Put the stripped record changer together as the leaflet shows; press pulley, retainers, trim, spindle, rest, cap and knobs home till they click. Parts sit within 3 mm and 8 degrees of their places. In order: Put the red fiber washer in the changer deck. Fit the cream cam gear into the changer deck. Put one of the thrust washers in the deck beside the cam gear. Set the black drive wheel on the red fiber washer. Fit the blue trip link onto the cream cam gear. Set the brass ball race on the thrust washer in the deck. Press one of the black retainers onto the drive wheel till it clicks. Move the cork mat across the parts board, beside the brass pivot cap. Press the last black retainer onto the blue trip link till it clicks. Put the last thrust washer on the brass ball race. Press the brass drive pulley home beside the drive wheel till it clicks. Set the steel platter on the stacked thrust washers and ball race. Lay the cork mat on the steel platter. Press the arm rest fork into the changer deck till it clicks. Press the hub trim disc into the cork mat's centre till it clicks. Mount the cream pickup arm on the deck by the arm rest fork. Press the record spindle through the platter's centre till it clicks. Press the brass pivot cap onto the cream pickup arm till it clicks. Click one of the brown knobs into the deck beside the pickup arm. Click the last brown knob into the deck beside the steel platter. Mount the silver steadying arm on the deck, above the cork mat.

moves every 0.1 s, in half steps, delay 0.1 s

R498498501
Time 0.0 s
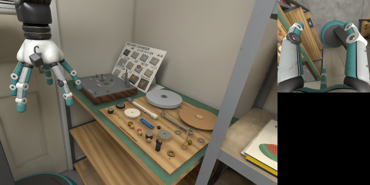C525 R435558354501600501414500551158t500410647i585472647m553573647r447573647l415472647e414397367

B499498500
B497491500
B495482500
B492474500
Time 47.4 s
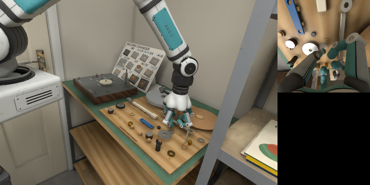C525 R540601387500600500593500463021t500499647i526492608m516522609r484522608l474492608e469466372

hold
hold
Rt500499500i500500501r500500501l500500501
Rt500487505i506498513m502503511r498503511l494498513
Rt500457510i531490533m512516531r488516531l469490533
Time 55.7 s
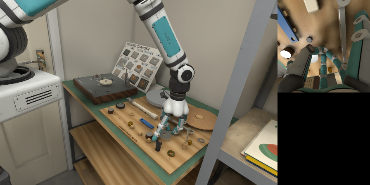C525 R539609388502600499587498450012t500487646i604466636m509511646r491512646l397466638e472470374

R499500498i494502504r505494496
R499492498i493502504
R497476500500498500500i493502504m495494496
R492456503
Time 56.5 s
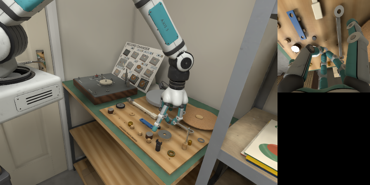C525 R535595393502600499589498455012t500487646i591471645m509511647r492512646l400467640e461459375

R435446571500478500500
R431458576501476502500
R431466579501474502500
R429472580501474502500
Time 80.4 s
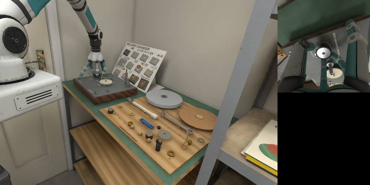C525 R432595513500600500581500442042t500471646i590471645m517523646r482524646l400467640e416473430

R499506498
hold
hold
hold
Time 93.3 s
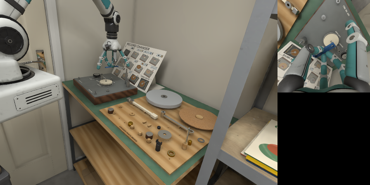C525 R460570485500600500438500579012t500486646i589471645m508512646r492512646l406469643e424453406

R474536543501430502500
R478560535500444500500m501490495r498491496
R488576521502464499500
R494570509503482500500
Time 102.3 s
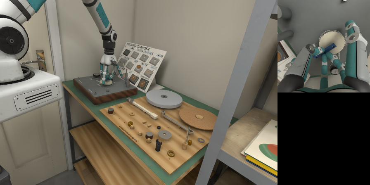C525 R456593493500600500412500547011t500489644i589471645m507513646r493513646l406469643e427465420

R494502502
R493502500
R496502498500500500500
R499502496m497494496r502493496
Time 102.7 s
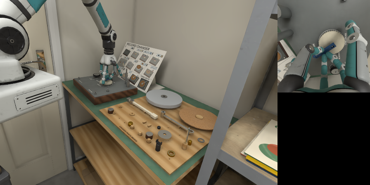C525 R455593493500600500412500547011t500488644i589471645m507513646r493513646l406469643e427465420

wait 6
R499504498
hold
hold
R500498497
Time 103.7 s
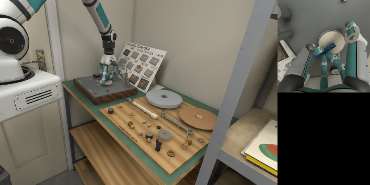C525 R455593493500600500412500547012t500488644i589471645m507513646r493513646l406469643e427465420

hold
Rt500508496
hold
R500498497
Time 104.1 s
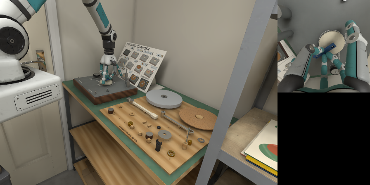C525 R456593493500600500412500547012t500489644i589471645m507514646r493514646l406469643e427465420

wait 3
Rt500505497m498495498r501494498
Rt500502499m499499499r500498499
Rt500499500m500501500r500501500
Rm501501500r499501500
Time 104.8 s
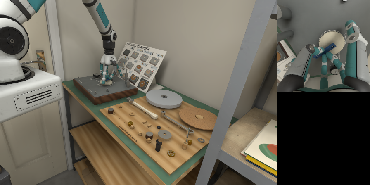C525 R456593493500600500412500547013t500489644i589471645m507514646r493514646l406469643e427465420

Rt500499500
Rt500499500m501501500r499501500
Rt500496500m502503500r498503500
Rt500492501i509497495m504504500r496504500l493498495
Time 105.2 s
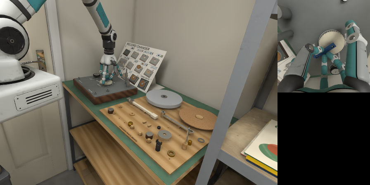C525 R456593493500600500412500547016t500486645i589471645m508515646r492515646l406469643e427465420

Rt500490501i513496492m504503500r496503500l489496493
Rt500494501i517494489m504502500l485495489
Rt500498501i513496491m503501501
Rt500500501i511496491r499500501
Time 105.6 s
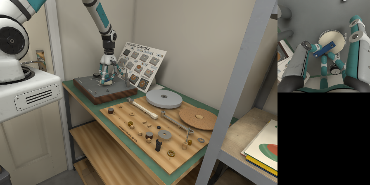C525 R456593493500600500412500547028t500477646i604466637m512518646r488518646l394465635e427465420

Rl496499497
Rr499500500
Ri502499498l496499497
R500496497t500498500m501501500r499502500l496499496
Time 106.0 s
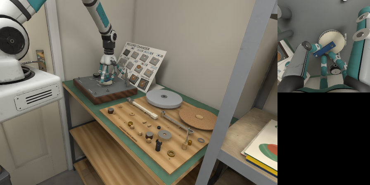C525 R456593493500600500412500547030t500477647i612464630m514519647r487518647l390464632e427465420

R499492498t500496500i501500499m502503500r497504500
R498482497t500496500l497499497
R501462494r498502500l497499497
R507440485
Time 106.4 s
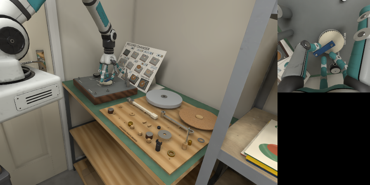C525 R455589493500600500412500547037t500473647i612464629m515521647r484522647l389464631e426463418

R517424468l497499497
R527418449
R539428431500498500500
R547444418
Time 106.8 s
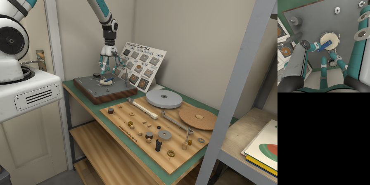C525 R460575486500600500412500547038t500473647i613463629m516522647r484522647l389464631e425453407

R550462408
R552476404
R554486403498498501500
R554492403
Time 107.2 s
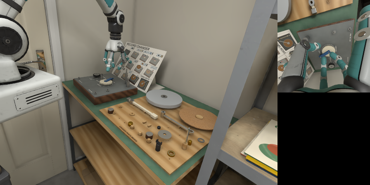C525 R470568467500600501411500546038t500473647i613463629m516522647r484522647l388464630e426446394

R553496401499498498500
R553498401499498498500
R553500401
R554502403
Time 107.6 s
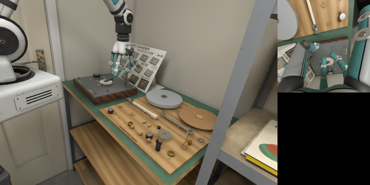C525 R482568446500600501411499545038t500473647i613464629m516522647r484522647l388464630e428443385

R554504403499498498500
R553504401
R553504401
R553506401499498498500
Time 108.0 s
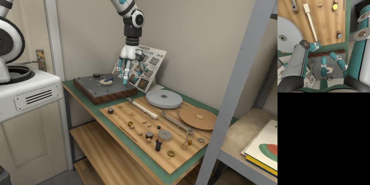C525 R494569425500600501410500544038t500473647i613464629m516522647r484522647l388464630e430442377

R553508401
R551510403
R552512404
R552514404500498500500
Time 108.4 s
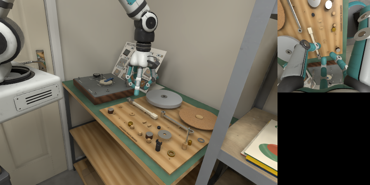C525 R505571405500600501410500543038t500473647i613464629m516522647r484522647l388464630e435443372

R552518404
R552520404497498500500
R551524405
R550528408499498498500
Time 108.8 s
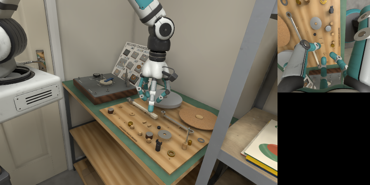C525 R519576382499600500409499542038t500473647i613464629m516522647r484522647l388464630e444446367

R548536409
R546544413
R544556420
R538566429499498498500
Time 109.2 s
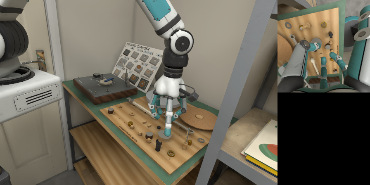C525 R528584366499600501409499541038t500473647i613464629m516522647r484522647l388464630e456453360

R526576447
R516576467
R505560487
R500538497
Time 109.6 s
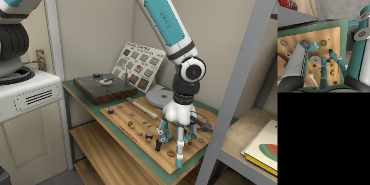C525 R534600355499600501408499540038t500473647i613464629m516522647r484522647l388464630e466462357

R497518502
R497506502
hold
R497500500
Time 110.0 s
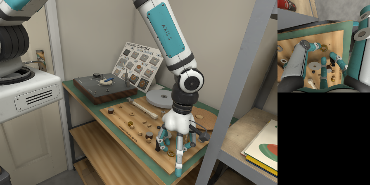C525 R534604356500600500408500540038t500473647i613464629m516522647r484522647l388464630e468463357

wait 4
R497498502
R495498503
hold
hold
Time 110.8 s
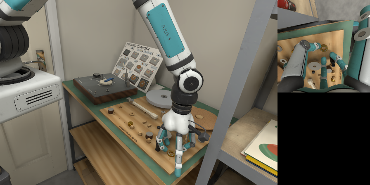C525 R533604356500600500408500540038t500473647i613464629m516522647r484522647l388464630e467463357

hold
R497506500
R497514500
R497518500
R498516501
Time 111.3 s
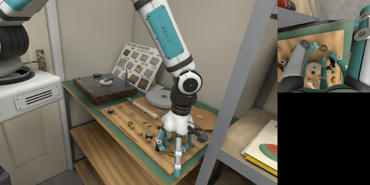C525 R533606356500600500408500540038t500473647i613464629m516522647r484522647l388464630e469465357

R498512501
R497508500
hold
hold
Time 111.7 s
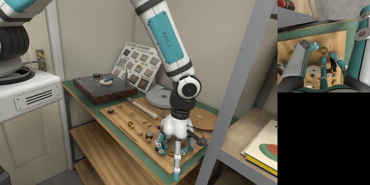C525 R533609356500600500408500540038t500473647i613464629m515522647r484522647l388464630e470466357

hold
Rt500503500m498497500r502497500l499499499
Rt500507500m496494500r504495500
Rt500510500m494492500r506492500
Rt500502499m499498499r502498499l499500499
R500500500t500506497i497501503m497495497r504495497l501501501
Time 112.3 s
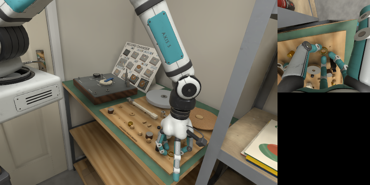C525 R533609356500600500408500540024t500481647i613464629m511516647r488516647l388463630e470466357

Ri496501504l503501503
Ri495502504l503501503
Rt500503499i494502505m497497499r502497499l503501502
Ri495502504l502501502
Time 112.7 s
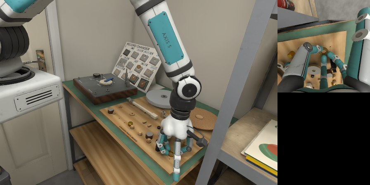C525 R533609356500600500408500540018t500484644i608465633m511514645r490514645l391465633e470466357

Ri495501504
Ri496501503m498498499l503501502
R497496500t500502500i496501503m498498499l502500501
R497488500t500502499i496501503m498497499r502498499l502501502
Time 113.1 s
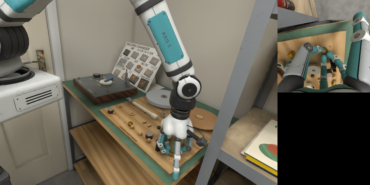C525 R533608356500600500408500540015t500485644i603467637m509513645r491513644l395466636e470466357

R497474502t500503499i496501503m498497499r502497499l505502504
R495458506t500504498i496501502m498497498l506502504
R487442519500498500500m497496498r503496498l504501503
R473430539500496500500t500505497i497501502m497495497l503501502
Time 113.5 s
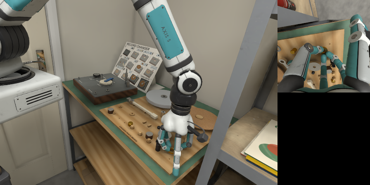C525 R533602357500600500408500540013t500486644i598468641m508512645r491512645l400468639e465461358

R463430558500494500500i495502503l505501503
R453440572500492500500t500506497i494502503l503501502
R447452581500492500500i496502502l503501502
R444460587501490502500i497501502l503501501
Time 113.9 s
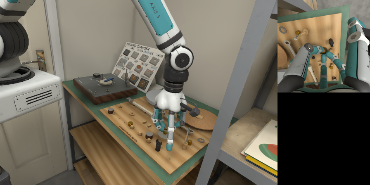C525 R524589370501600500407501536013t500486644i592470644m508512645r491512645l403468642e453451364

R442466588501490502500i498501501l502501501
R443472589501492502500i497501501l502501501
R443478589500492500500i499500500l504501502
R443480589500490500500i499500500l503501502
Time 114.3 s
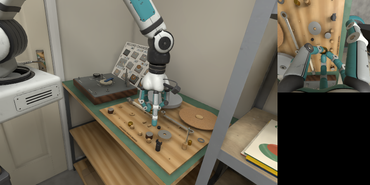C525 R512582389500600500404500530013t500486644i589471645m508512645r491512645l406469643e443446371

R442484590501490502500l503501501
R442486590501490502500
R443486589501490502500
R443488589503490500500l502500501
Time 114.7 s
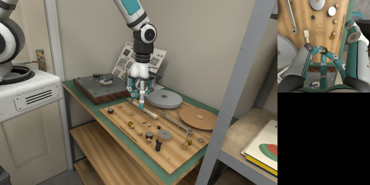C525 R500579409501600499402501522013t500486644i589471645m508512645r491512645l410471645e435444377

R442490590503490500500
R442492590501490502500
R442492590501490502500
R444494591501490502500
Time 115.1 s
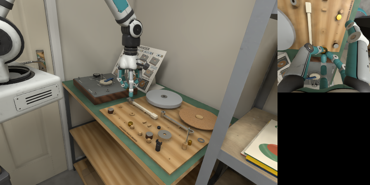C525 R487577428500600499401500515013t500486644i589471645m508512645r491512645l411471645e430443383

R444494591503490500500
R443496589503490500500
R443496589501492502500
R442498590501492502500
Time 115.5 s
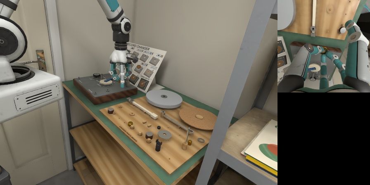C525 R473576451500600499400500507013t500486644i589471645m508512645r491512645l411471646e427445391

R442498590501490502500
R443498589501490502500
R443500589502490499500
R443502589502490499500
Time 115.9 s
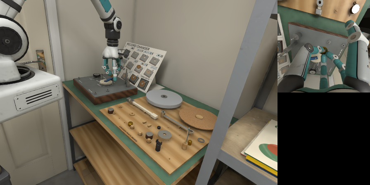C525 R462576468500600499400500501013t500486644i589471645m508512645r491512645l411471646e424449401

R443502589501490502500
R445506588501490502500
R447512584503492500500
R451520576503492500500
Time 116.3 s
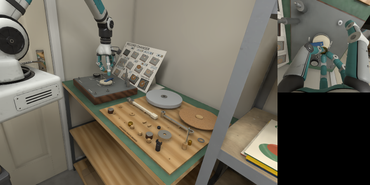C525 R450578488501600499400500493013t500486644i589471645m508512645r491512645l411471646e421456412

R465524554
R484528526
R498522504501498502500
R502512496
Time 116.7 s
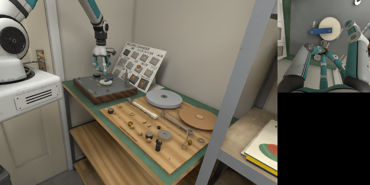C525 R443584498500600499400500490013t500486644i589471645m508512645r491512645l411471646e420461419

R502504496
hold
hold
hold
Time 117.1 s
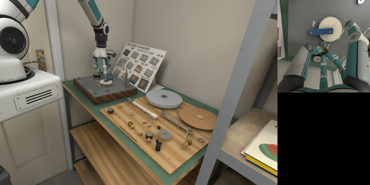C525 R443585498500600500401500490013t500486644i589471645m508512645r491512645l411471646e421461419

hold
hold
R504498495
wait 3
R499498496
R498500494
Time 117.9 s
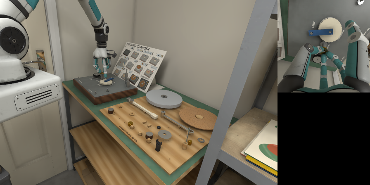C525 R444585497500600500401500490013t500486644i589471645m508512645r491512645l411471646e421461419

R498504494
R499506496
R500508497
R500508497
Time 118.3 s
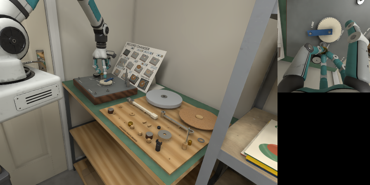C525 R443586497500600500401500490013t500486644i589471645m508512645r491512645l411471646e421462419

R500508497
R500508497
R500508497
R500508497
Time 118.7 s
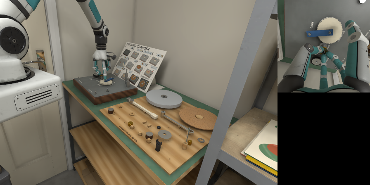C525 R443589497500600500401500490013t500486644i589471645m508512645r491512645l411471646e421463420

R500508497
R500508497
R500508497
R500508497
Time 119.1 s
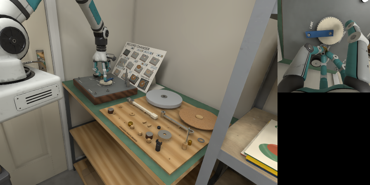C525 R443591497500600500401500490013t500486644i589471645m508512645r491512645l411471646e421464421

R500508497
R500508497
R500508497
R500508497
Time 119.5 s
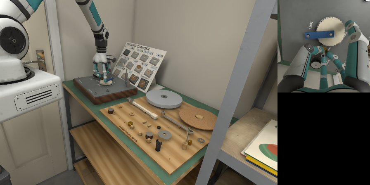C525 R443593497500600500401500490013t500486645i589471645m508512645r491512645l411471646e422465422

R500512497
R500516497
R500498497
hold
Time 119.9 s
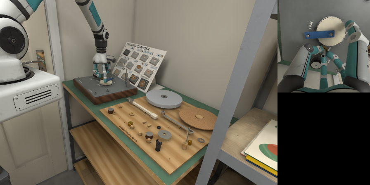C525 R443593497500600500401500490013t500485645i589471645m509511644r492511644l411471646e422465422

hold
hold
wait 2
R498500497
R496502498
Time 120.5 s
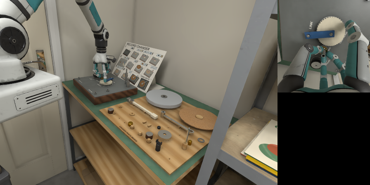C525 R443593497500600500401500490013t500485645i589471645m509511644r491511644l411471646e421465422

R497502495
R498500494
R501498492
R503498490
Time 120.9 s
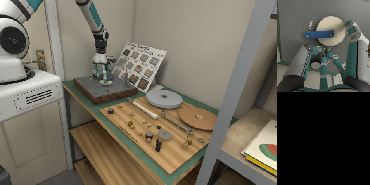C525 R443593497500600500401500490013t500485645i589471645m508511644r491511644l411471646e421465422

R504498492
R507498495
R506498501m499499499r505495496
R504496502
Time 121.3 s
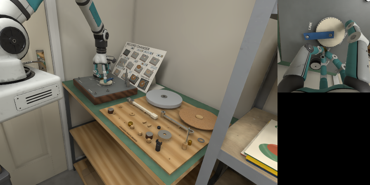C525 R444593497500600500401500490011t500487644i589471645m507509643r490513646l411471646e422465422

R501496504
R498498504
R496498501502500499500t500505497m496497498r503494497
R495498496
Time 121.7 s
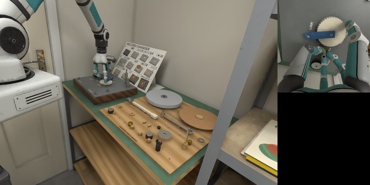C525 R444593497500600500401500490011t500487644i589471645m509509643r492512644l411471646e422465422

R497498495r502496498
R501498494
Rr503497498
hold
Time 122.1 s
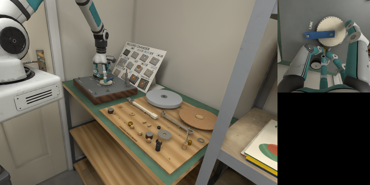C525 R443593497500600500401500490011t500487644i589471645m508509643r491512645l411471646e421465422

hold
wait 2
R500500497
R500504497
R500508497
